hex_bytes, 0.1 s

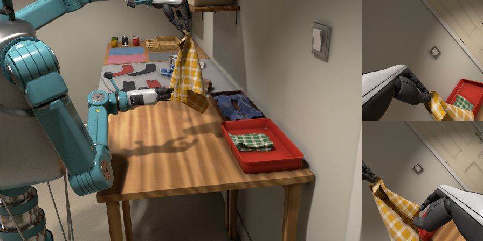R -62 385 1260, 63 4 77, 77 -9 -63, 11, tips 15 29 124, 15 65 126, 6 44 75. L 9 201 1320, 41 91 -7, -89 42 16, 0, tips 14 -37 125, 17 -51 125, 7 -45 63. Base. Camera 603, -1 37 93, 100 3 0

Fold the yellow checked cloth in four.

8037CA8277C9821854E34800800800800800800800800800800800800800800800FFF800800800800800800800800800800800800
